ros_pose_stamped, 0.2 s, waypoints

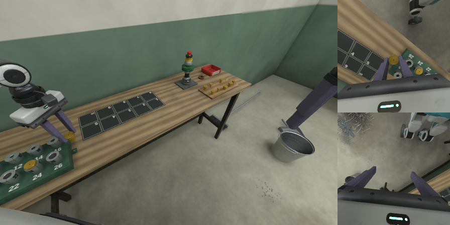R 400 -300 325, 0 0 -100, 0 100 0, 128. L 355 468 140, 0 0 -100, -100 -1 0, 36. Base. Camera 150 17 546, 70 15 -70, 21 -98 0
right_pose: {position: {x: 0.4003, y: -0.2999, z: 0.3248}, orientation: {x: 0.000, y: 1.000, z: 0.001, w: 0.000}}
right_gripper: {position: 0.1280}
left_pose: {position: {x: 0.3551, y: 0.4682, z: 0.1396}, orientation: {x: 0.709, y: -0.705, z: -0.001, w: 0.002}}
left_gripper: {position: 0.0355}
base: {forward: 0.0000, left: 0.0000, turn_left: 0.000}

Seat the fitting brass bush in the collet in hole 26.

right_pose: {position: {x: 0.4005, y: -0.3000, z: 0.3249}, orientation: {x: 0.000, y: 1.000, z: 0.001, w: 0.001}}
left_pose: {position: {x: 0.3444, y: 0.4803, z: 0.1396}, orientation: {x: 0.708, y: -0.706, z: -0.001, w: 0.002}}
left_gripper: {position: 0.0000}
base: {forward: -0.0001, left: 0.0000, turn_left: 0.000}
